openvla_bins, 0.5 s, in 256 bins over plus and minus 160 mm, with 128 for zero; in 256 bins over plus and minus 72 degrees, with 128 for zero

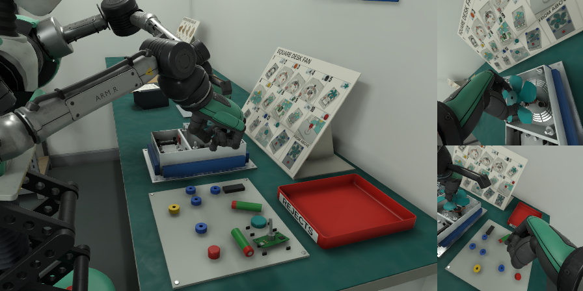R -10 2 639, -15 75 64, 91 -15 38, 0, tips 21 44 80, 18 48 125, 6 43 74, -10 40 67, -22 39 60. L -21 -64 930, -23 78 58, -70 28 -66, 18, tips 15 -23 124, 15 -68 125, 7 -45 63, -10 -43 56, -22 -42 51. Base. Camera 433, 2 -91 -42

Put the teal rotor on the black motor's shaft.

128 128 128 128 128 128 0 128 128 128 128 128 128 128 128 128 128 128 128 128 128 128 128 138 130 128 127 128 8 128 128 128 128 128 128 128 128 128 128 128 128 128 128 128 128 128 128
